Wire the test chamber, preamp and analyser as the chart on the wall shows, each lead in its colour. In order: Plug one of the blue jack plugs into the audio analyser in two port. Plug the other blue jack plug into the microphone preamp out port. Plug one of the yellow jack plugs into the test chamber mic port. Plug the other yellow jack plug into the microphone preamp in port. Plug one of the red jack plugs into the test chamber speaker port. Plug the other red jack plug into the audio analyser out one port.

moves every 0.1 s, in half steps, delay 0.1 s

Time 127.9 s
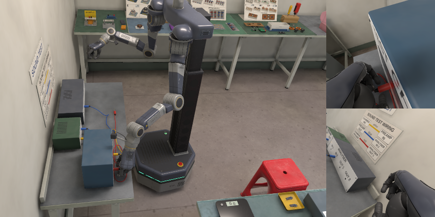C538 R395754697472590467442457431012t517528606i517567608m507544574r490540566l478539560e495742730 L466789487457590512480478595012t517472607i517434608m506456574r490460566l478461559e534735567

L516464515498508501500
L519464534497516503500
L516468558497524503500
L512472575498530504500
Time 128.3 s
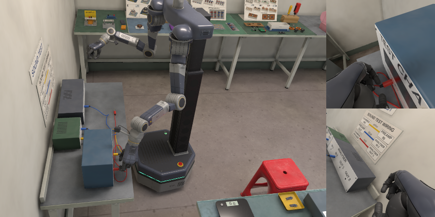C538 R395754697472590467442457431012t517528606i517567608m507544574r490540566l478539560e495742730 L469782495458589515492479597012t517472607i517434608m506456574r490460566l478461559e538739574

L507478584498534504500e524524558
L498482589497534503500e518520561
L492484589495534504500e508518562
L489486589495536504500
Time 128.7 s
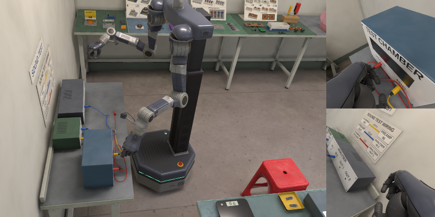C538 R395753697472590467442457431012t517528606i517567608m507544574r490540566l478539560e495742730 L469778512460589522514482597012t517472607i517434608m506456574r490460566l478461559e542743584

L488488590498536504500
L486490588498534504500
L484492588495534504500
L484494588495534504500
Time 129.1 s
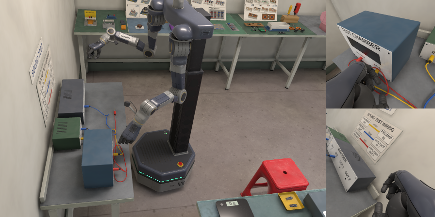C538 R395754697472590467442457431012t517528606i517567608m507544574r490540566l478539560e495742730 L466775534465589530543487589012t517472607i517434608m506456574r490460566l478461559e540746603

L482496589498534504500
L481498588498534504500
L479498586495534504500
L481498588495534504500
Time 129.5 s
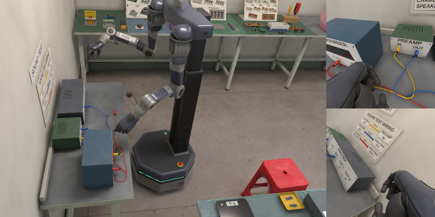C538 R395754697472590467442457431012t517528606i517567608m507544574r490540566l478539560e495742730 L462775552470589535562490578012t517472607i517434608m506456574r490460566l478461559e538746613

L481500588497534503500e491492548
L478502588497534503500
L477504586497534505500
L478508588497536505500
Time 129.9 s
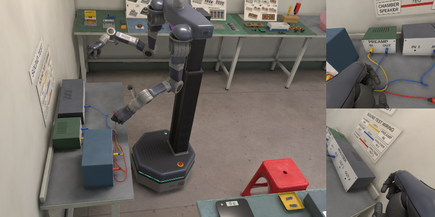C538 R395754697472590467442457431012t517528606i517567608m507544574r490540566l478539560e495742730 L457775572478590539581494559012t517472607i517434608m506456574r490460566l478461559e537744624

L479510586497534503500
L480514584497532503500e505494522
L480518581497532503500e506494519
L484522570498528504500
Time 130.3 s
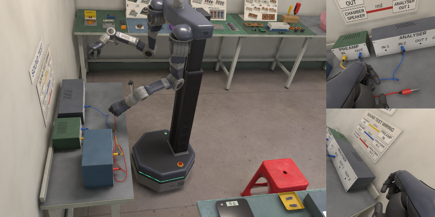C538 R395754697472590467441457432012t517528606i517567608m507544574r490540566l478539560e495742730 L451778593488590541594498533012t517472607i517434608m506456574r490460566l478461559e538742631

L491530550498520504500
L496534530498512501500
L499530511498506501500
L501520502
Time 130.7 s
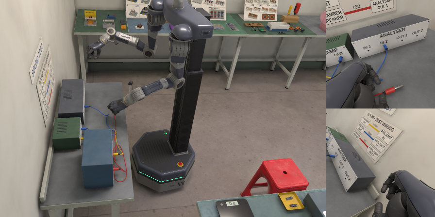C538 R395754697472590467442457432012t517528606i517567608m507544574r490540566l478539560e495742730 L450785601491591541597500522012t517472607i517434608m506456574r490460566l478461559e540742632

hold
hold
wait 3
L503500497
hold
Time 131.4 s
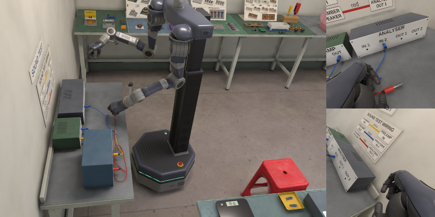C538 R395754697472590467442457432012t517528606i517567608m507544574r490540566l478539560e495742730 L450786601490591541597500522012t517472607i517434608m506456574r490460566l478461559e540742633

L503500497
hold
hold
L495506504
L492514509
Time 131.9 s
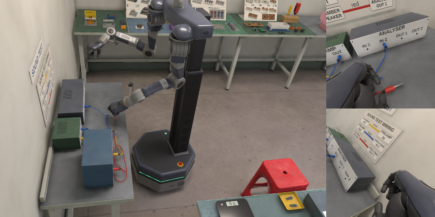C538 R395754697472590467442457432012t517528606i517567608m507544574r490540566l478539560e495742730 L450786600490591541597500523012t517472607i517434608m506456574r490460566l478461559e540742633

L489516512502500499500
L488518513
L492520509
L497520508
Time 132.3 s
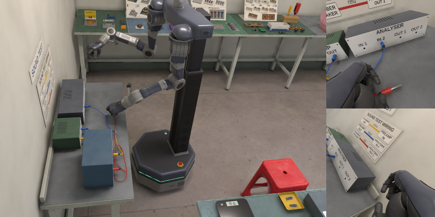C538 R395754697472590467442457432012t517528606i517567608m507544574r490540566l478539560e495742730 L447791603491591542597499522012t517472607i517434608m506456574r490460566l478461559e540742630

L498518504
L498514501
L501514502
L503514500e495500504
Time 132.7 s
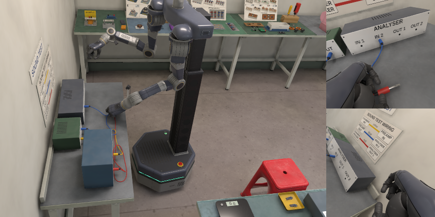C538 R395754697472590467442457432012t517528606i517567608m507544574r490540566l478539560e495742730 L446795604491591542597499522012t517472607i517434608m506456574r490460566l478461559e540743630

L502512499
L502510499
L503508500
L503508500
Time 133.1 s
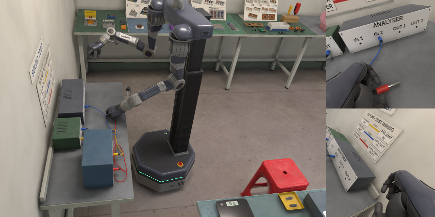C538 R395754697472590467442457432012t517528606i517567608m507544574r490540566l478539560e495742730 L446797604491591542597499523012t517472607i518434608m506456574r490460566l478461559e540743630

hold
hold
hold
Lt500495500i500505500
hold
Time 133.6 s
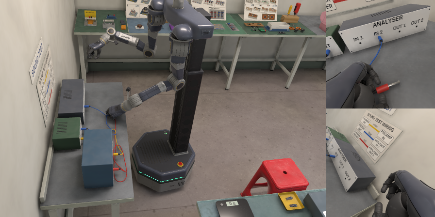C538 R395754698472590467442456432012t517528606i517567608m507544574r490540566l478539560e495742730 L446798604491591541597500523012t518472606i518434608m506456574r490460566l478461559e540743630

hold
Li501505500
hold
Lt499498500i500504500
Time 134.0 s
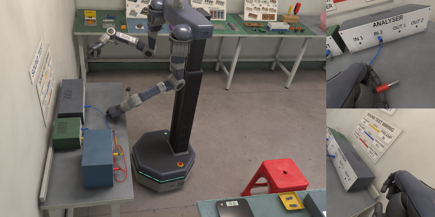C538 R395754698472590467442457432012t517528606i517567608m507544574r490540566l478539560e495742730 L446798604491591541597500523005t518468606i518438607m506456574r490460566l478461559e540743630

Lt499500500i499500500
Lt500499499i500503499m500500499r500500499
Lt500495497i501506497m500500497r500500497l501500498
Lt500493496i501508496
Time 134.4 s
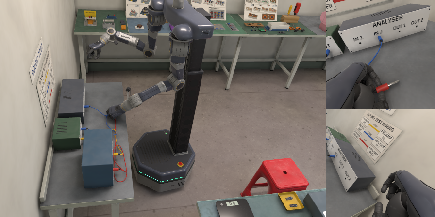C538 R395754698472590467442457432012t517528606i517567608m507544574r490540566l478539560e495742730 L446798604491591541597500523004t518467606i518441607m506456573r490460565l478461559e540743630

Lt500493497m500500497r500500497l501499497
Lt500493497i501508497m500500497r500500497
Lt501493498m500500497l501500498
Lm500500497r500500497l500500498
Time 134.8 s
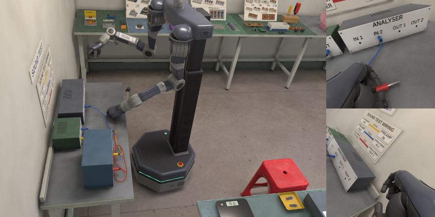C538 R395754698472590467442457432012t517528606i517567608m507544574r490540566l478539560e495742730 L446798604491591541597500522001t518466605i519442606m506456570r490460562l479460556e540743630

Lm500500497l500500498
hold
L503500500m500500497r500499497l500499498
L503496500
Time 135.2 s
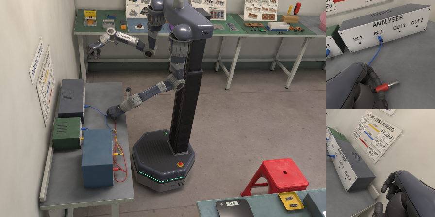C538 R395754697472590467442457432012t517528606i517567608m507544574r490540566l478539560e495742730 L446798604491591541597500523001t518466605i518442607m506456566r491460559l479460554e540743630

L503488500
L503480500t500496498i501506498m500499498r499499499l500499498
L503474500t500498499i501503499r499499499
L502472499
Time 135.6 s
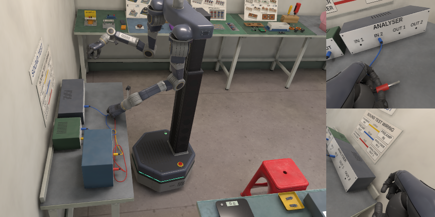C538 R395754697472590467442457432012t517528606i517567608m507544574r490540566l478539560e495742730 L446794604491591541597499522002t518466606i518442608m506455563r490458557l478458551e540742631

L502474499i501504498r500499500
L502478499m500500501
L503486500
hold
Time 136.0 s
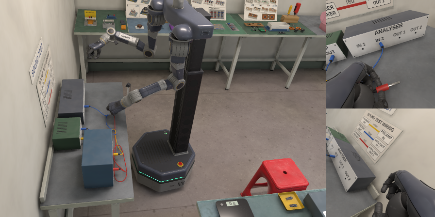C538 R395754697472590467442457432012t517528606i517567608m507544574r490540566l478539560e495742730 L446790604491591541597499522002t518466606i519442608m506455563r490458557l478458551e540742631

L502498499
hold
hold
Lt501495498i501507497l500500501
Lt501493497i501508495e513504481
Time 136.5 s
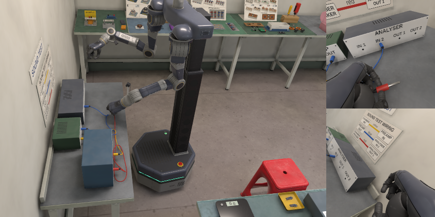C538 R395754697472590467442457432012t517528606i517567608m507544574r490540566l478539560e495742730 L446789604491591541597499522003t518466606i519442608m506455564r490457557l478458551e540742630

Lm500500499e522508468
Lt501491496i502509495r500499499e521508466
Ll500500499e518506472
Le515504474
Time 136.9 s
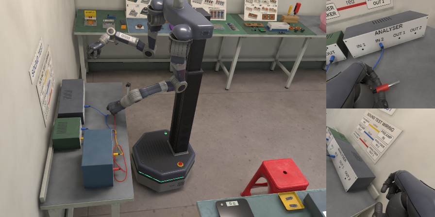C538 R395754697472590467442457432012t517528606i517567608m507544574r490540566l478539560e495742730 L446790604491591541597499522002t518466606i519443607m506455563r490457557l478458552e544744625

Le512504477
Le510502478
Le510502481
Le508502482
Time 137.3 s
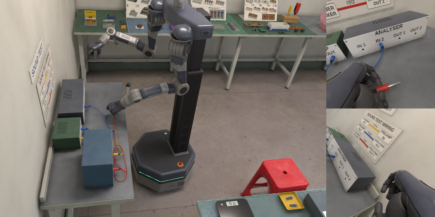C538 R395754697472590467442457431012t517528606i517567608m507544574r490540566l478539560e495742730 L446789604491591541597499522002t518466606i520443607m506455563r490457556l478458551e547744619

hold
Le505502485
hold
Le507500483
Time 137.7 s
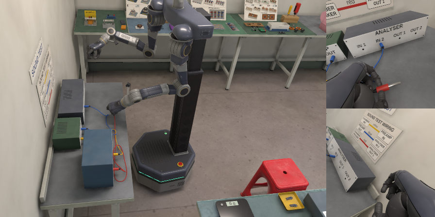C538 R395754697472590467441457432012t517528606i517567608m507544574r490540566l478539560e495742730 L446789604491591542597499523002t518466606i520443607m506455563r490457556l478458551e548745617

hold
Le505500485
hold
Le505502485
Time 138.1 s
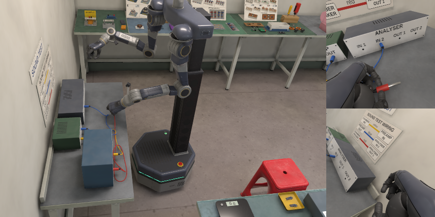C538 R395754697472590467442457432012t517528606i517567608m507544574r490540566l478539560e495742730 L446789604491591541597499522002t518466606i520443607m506455563r490457556l478458551e550745613

hold
L501496502e504500486
L498492501503494500500
L497488505506488498500
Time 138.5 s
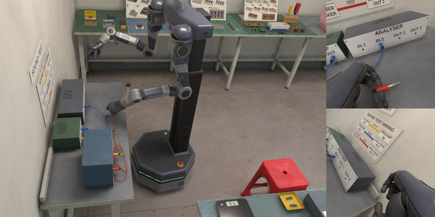C538 R395754697472590467442457431012t517528606i517567608m507544574r490540566l478539560e495742730 L446789604491590542597499523002t518466606i520443607m506455563r490457556l478458551e551745611

L495482507507482496500
L492478512509478495500
L487478516510474494500
L484478519512470492500
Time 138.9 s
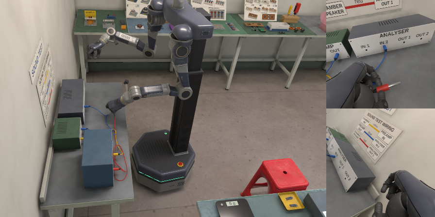C538 R395754697472590467442457432012t517528606i517567608m507544574r490540566l478539560e495742730 L444786606488588545594495535002t518466606i520443607m506455563r490457556l478458551e551745610

L483480520512468492500
L481482524512468492500
L480484525512468492500t502491496
L480486525512470492500
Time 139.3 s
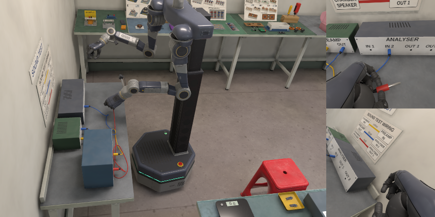C538 R395754697472590467442457432012t517528606i517567608m507544574r490540566l478539560e495742730 L440781611482585549582486555002t518466606i520443607m506455563r490457556l478458551e549745609

L480490525512470492500
L480494525512468492500
L480494525512468492500
L478496527513468494500
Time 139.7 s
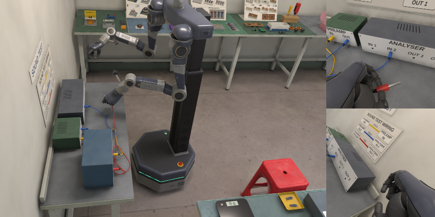C538 R395754697472590467442457432012t517528606i517567608m507544574r490540566l478539560e495742730 L434779617473581552563475573002t518466606i520443607m506455563r490457556l478458551e542746606

L477498525513468494500
L477500525513468491500
L477502525513468491500
L478504527512470492500
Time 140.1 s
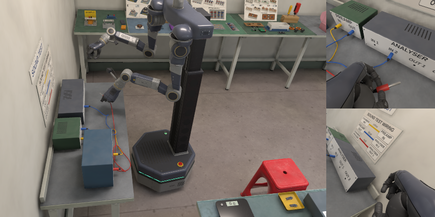C538 R395754697472590467442457432012t517528606i517567608m507544574r490540566l478539560e495742730 L428779624466578552542463583002t518466606i520443607m506455563r490457556l478458551e532746605

L478504524512470492500
L478506524512468492500
L477510522512468492500
L477512522512470492500
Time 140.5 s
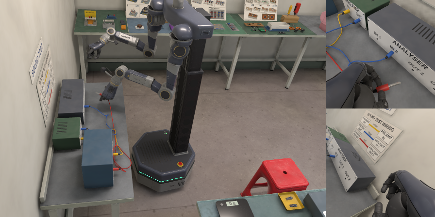C538 R395754697472590467442457432012t517528606i517567608m507544574r490540566l478539560e495742730 L423780628459576550522455587002t518466606i520443607m506455563r490457556l478458551e525745606

L476512521513470494500
L476514518513470494500t500491496
L479516515512470492500
L481518511510474494500
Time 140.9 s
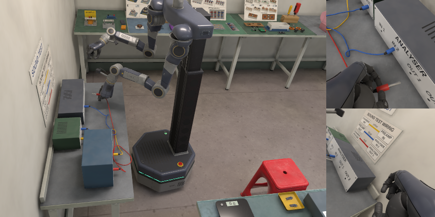C538 R395754698472590467441457432012t517528606i517567608m507544574r490540566l478539560e495742730 L416784634450574546496445584002t518466606i520443607m506455563r490457556l478458551e513743609

L478522505509480495500
L477522501506488498500
L483518499502494499500
L490512498
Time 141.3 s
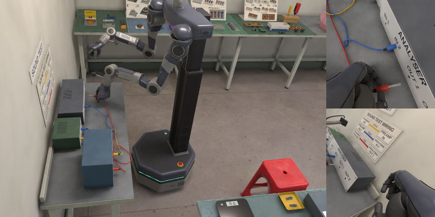C538 R395754698472590467441457432012t517528606i517567608m507544574r490540566l478539560e495742730 L411788635447573543484441579002t517466606i520443607m506455563r490457556l478458551e508741610

L495504497
hold
L503500497
hold
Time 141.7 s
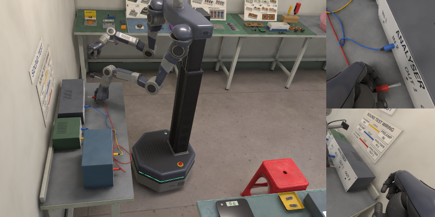C538 R395754698472590467442457432012t517528606i517567608m507544574r490540566l478539560e495742730 L410790635447573543483441579002t517466606i520443607m506455563r490457556l478458551e506740611

L502498499502498499500
L497498500503496497500
L493498498502494496500
L492498497500494494500
L492500497500494494500
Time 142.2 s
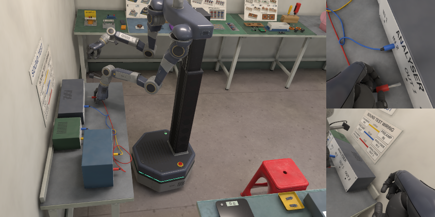C538 R395754698472590467442457432012t517528606i517567608m507544574r490540566l478539560e495742730 L408790634447574542478441578002t517466606i520443607m506455563r490457556l478458551e503739611

L492500497502494493500
L492498497502494493500
L492498497
L492498497
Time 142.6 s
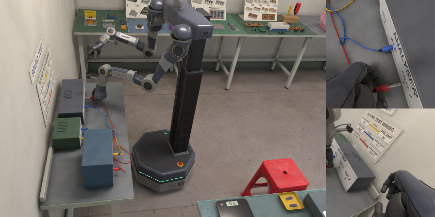C538 R395754698472590467442457432012t517528606i517567608m507544574r490540566l478539560e495742730 L406790634449576540472441576002t517466606i520443607m506455563r490457556l478458551e499736612

L492496497
L492496497
L492496497
L492496497
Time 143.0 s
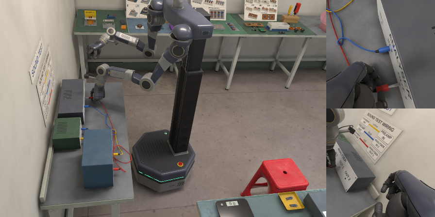C538 R395754698472590467442457432012t517528606i517567608m507544574r490540566l478539560e495742730 L404790633449576540472441576002t517466606i520443607m506455563r490457556l478458551e497735613

L492496497
L492498497
L490498498t502490495i501510495
L487496498t502488494i501512494
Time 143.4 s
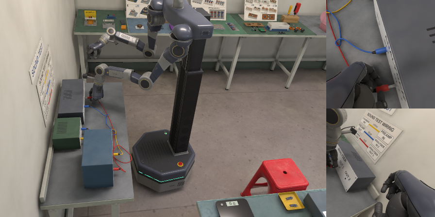C538 R395754698472590467442457432012t517528606i517567608m507544574r490540566l478539560e495742730 L402790633450577540472442576002t516466606i520443607m506455563r490457556l478458551e495734613

L486496496t503487493i502513493
L489498496t503485492i502515492
L489496496t504483490i504516490
L486496496t504481489i504518489
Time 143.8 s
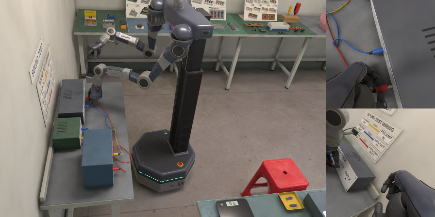C538 R395754698472590467442457432012t517528606i517567608m507544574r490540566l478539560e495742730 L400790632450577540472442576001t516465606i519443607m506455563r490457556l478458551e493733613

L483494496
L480494496
L478494496
L476494494
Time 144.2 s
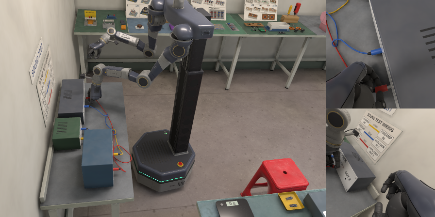C538 R396753698472590467442456432012t517528606i517567608m507544574r490540566l478539560e495742730 L399790632450577540471442576001t515465605i518443607m506455563r490457556l478458551e492732613

L480494496
L483494496
L483494496500500503500
hold
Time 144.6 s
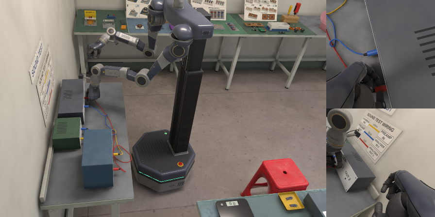C538 R395753698472590467442456432012t517528606i517567608m507544574r490540566l478539560e495742730 L397790632450577540471442576001t514465605i518443607m506455563r490457556l478458551e490730614

L489494496
L493496498
L496496498
L502496499
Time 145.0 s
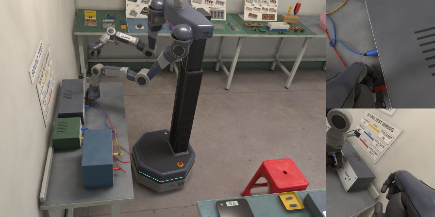C538 R395754698472590467442456432012t517528606i517567608m507544574r490540566l478539560e495742730 L397790632449577540471442576001t514465605i518443607m506455563r490457556l478458551e490730614

L504498499
L506498500
L506498500
L508500501t504485492i503515492
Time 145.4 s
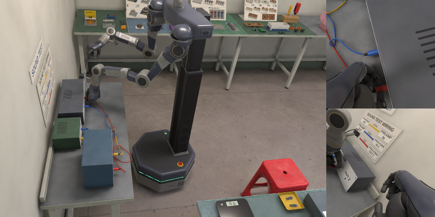C538 R395754697472590467441457432012t517528606i517567608m507544574r490540566l478539560e495742730 L397790632449576540472442576001t515465606i519443608m506455563r490457556l478458551e491731614

Lt503489495i502511495m500499499r500500499
Lt503490495i502510495
Lt503487493i502512493
Lt503485492i503514492
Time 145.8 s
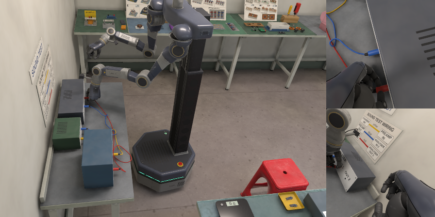C538 R395754697472590467442457432012t517528606i517567608m507544574r490540566l478539560e495742730 L397790632449576540472442576002t516466606i519443608m506454562r490457555l478458551e492731613

Lm500501501r500500501
Lt502492501i497508500m500501503r500501502l501500501
Lt499515515i496484515m500502507r500501504l501502505
Lt498529518i496467517m500500508r500502508l501502508
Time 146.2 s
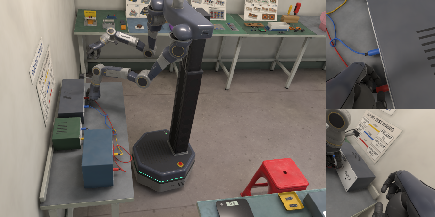C538 R395754697472590467441457432012t517528606i517567608m507544574r490540566l478539560e495742730 L397790632449576540472442576001t516466607i519443609m506455563r490457556l478458551e492731613

Lt498536514i496460512m500502508r500502505l500502505
Lt500526505i498474503m500500506r500501503
Lt500512500i499476499r500500502l500500502
Li500475497r500500502
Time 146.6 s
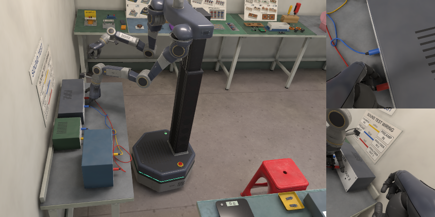C538 R395754698472590467442456432012t517528606i517567608m507544574r490540566l478539560e495742730 L397789633449576540473441576047t515501625i515421627m506457573r490459562l478461557e491731614

Li500472496
Li501469495r500500502l501500501
Li501466493
Li501464492
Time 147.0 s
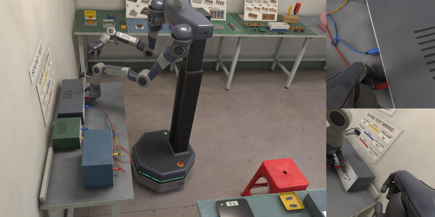C538 R395754698472590467442456432012t517528606i517567608m507544574r490540566l478539560e495742730 L397788633448576540473441576050t515503624i515419627m506456574r490459565l479461559e491731614

L508516488i501463490r500501501
L513510484i502462489
L517506477i502464488
L522496473497504497500i501468487
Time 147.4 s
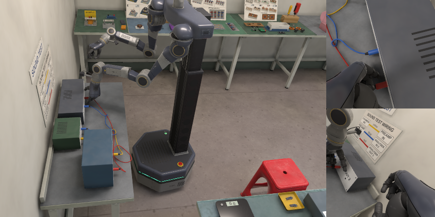C538 R395754698472590467442456432012t517528606i517567608m507544574r490540566l478539560e495742730 L397786632448576540473441577057t515503624i517405627m506456574r490460566l479461560e492732613

L526484472493510498500i499476489
L526472475489516499500i498490494
L524458479486522502500i498514506
L526456478483526502500i499522508
